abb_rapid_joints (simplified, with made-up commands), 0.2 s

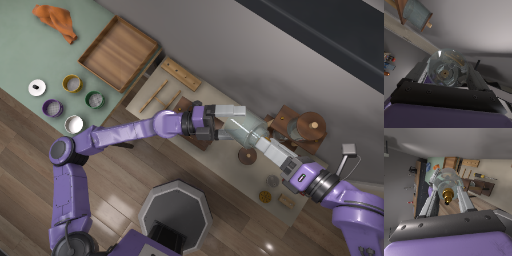R joints 114 51 93 98 -34 -62 -126, 539 -58 1280, 30 81 -51, 33 -59 -74, 44. L joints 63 47 122 108 148 13 44, 568 15 1232, 41 -88 23, 37 39 84, 83. Torso joints 767. Base. Camera 428 89 1794, 13 6 -99, 45 -89 0
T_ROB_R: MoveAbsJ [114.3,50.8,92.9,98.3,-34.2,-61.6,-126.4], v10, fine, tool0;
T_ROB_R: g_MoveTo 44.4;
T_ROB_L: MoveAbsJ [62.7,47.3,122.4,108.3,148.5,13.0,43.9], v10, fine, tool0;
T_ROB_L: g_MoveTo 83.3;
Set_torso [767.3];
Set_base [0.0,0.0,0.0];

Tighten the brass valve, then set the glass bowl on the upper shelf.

T_ROB_R: MoveAbsJ [114.1,50.9,93.2,98.4,-34.3,-61.3,-127.8], v10, fine, tool0;
T_ROB_L: MoveAbsJ [62.5,47.2,122.7,108.4,148.6,13.0,43.8], v10, fine, tool0;
T_ROB_L: g_MoveTo 73.3;
Set_base [-0.1,0.0,0.0];
